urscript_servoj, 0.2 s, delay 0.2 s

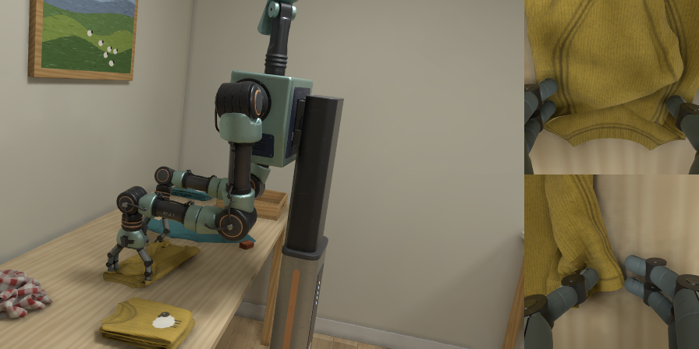R joints 8 -8 85 8 -91 -3, 464 -114 22, 2 29 -96, 100 7 5, 24, tips 0 -21 146, 12 20 147, -12 20 147. L joints -8 -9 103 -2 -94 -4, 380 170 20, 2 -11 -99, -100 5 -3, 105, tips 0 62 145, 12 -58 147, -12 -63 147. Torso joints 825. Base. Camera -328 1425 646, 25 -95 -19, -95 -28 12
servoj([0.1315, -0.1481, 1.4773, 0.1454, -1.5812, -0.0607]) # right
rq_move(206) # right
set_thumb([0.000, -0.021, 0.146]) # right
set_index([0.012, 0.020, 0.147]) # right
set_middle([-0.012, 0.020, 0.147]) # right
servoj([-0.1375, -0.1501, 1.7940, -0.0390, -1.6322, -0.0740]) # left
rq_move(43) # left
set_thumb([0.000, 0.062, 0.145]) # left
set_index([0.012, -0.058, 0.147]) # left
set_middle([-0.012, -0.063, 0.147]) # left
set_torso([0.825])
set_base([0.000, 0.000, 0.0000])

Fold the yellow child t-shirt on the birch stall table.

servoj([0.1368, -0.1495, 1.4501, 0.1440, -1.5601, -0.0628]) # right
rq_move(205) # right
set_thumb([0.000, -0.022, 0.146]) # right
set_index([0.012, 0.021, 0.147]) # right
servoj([-0.1387, -0.1495, 1.7919, -0.0383, -1.6238, -0.0745]) # left
rq_move(45) # left
set_thumb([0.000, 0.060, 0.146]) # left
set_middle([-0.012, -0.063, 0.148]) # left
